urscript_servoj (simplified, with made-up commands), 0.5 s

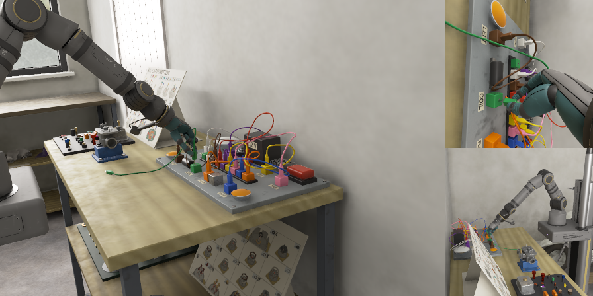R joints -36 35 -27 107 -24 -2 -3, 579 72 73, 27 -45 -85, 82 56 -4, 1, tips 15 29 104, 14 49 105, 6 37 54. Torso joints 578. Base. Camera 137 -942 378, 45 85 -26, 87 -48 -6
servoj([-0.6250, 0.6067, -0.4768, 1.8627, -0.4108, -0.0349, -0.0528])
rq_move(252)
set_thumb([0.015, 0.029, 0.104])
set_index([0.014, 0.049, 0.105])
set_middle([0.006, 0.037, 0.054])
set_torso([0.578])
set_base([0.000, 0.000, 0.0000])

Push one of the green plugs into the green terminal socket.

servoj([-0.6205, 0.6335, -0.4764, 1.8520, -0.4050, -0.0500, -0.0492])
rq_move(255)
set_thumb([0.015, 0.035, 0.103])
set_index([0.014, 0.043, 0.103])
set_middle([0.005, 0.037, 0.054])
